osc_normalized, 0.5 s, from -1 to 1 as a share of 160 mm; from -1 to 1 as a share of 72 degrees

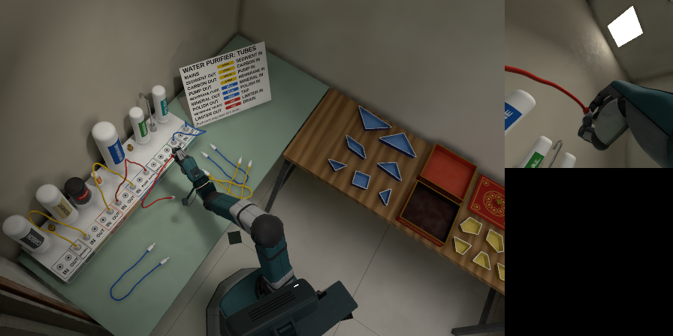R 650 85 307, 98 15 -15, 15 -4 99, 0, tips 18 35 105, 19 58 107, 6 34 82. Base. Camera -12 351 1580, 32 -33 -89, -56 -82 11

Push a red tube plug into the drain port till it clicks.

[0.102, 0.039, -0.335, 0.328, 0.262, 0.111, 1.00, 0.000, 0.000, 0.000, 0.000, 0.000, 0.000, 0.000, 0.000, 0.000, 0.000, 0.000, 0.000]
